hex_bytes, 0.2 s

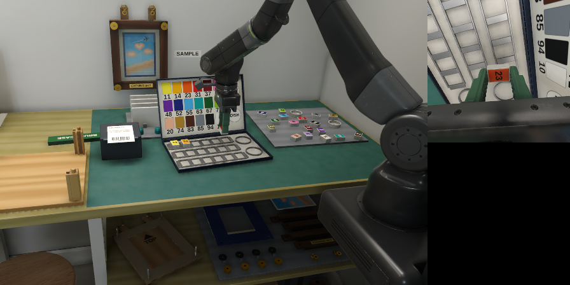R 60 516 1154, 0 100 0, -21 0 98, 33. Base. Camera 1382, 2 45 89, 100 -5 0

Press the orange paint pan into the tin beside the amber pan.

A777FA87680380A702CA2800800800
